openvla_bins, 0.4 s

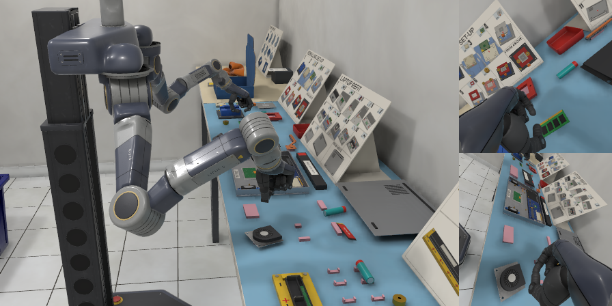R 94 115 1115, 1 93 36, 41 -33 85, 0, tips 17 41 106, 20 50 107, 7 45 63, -10 43 56, -22 42 51. L 55 -176 2060, 8 93 36, -99 12 -9, 8, tips 18 -31 107, 18 -63 108, 6 -43 74, -10 -40 66, -22 -39 59. Base. Camera 620, 0 -93 -36

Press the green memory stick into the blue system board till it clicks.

128 128 128 128 128 128 1 128 128 128 128 128 128 128 128 128 128 128 128 128 128 128 128 134 130 128 128 128 20 128 128 128 128 128 128 128 128 128 128 128 128 128 128 128 128 128 128
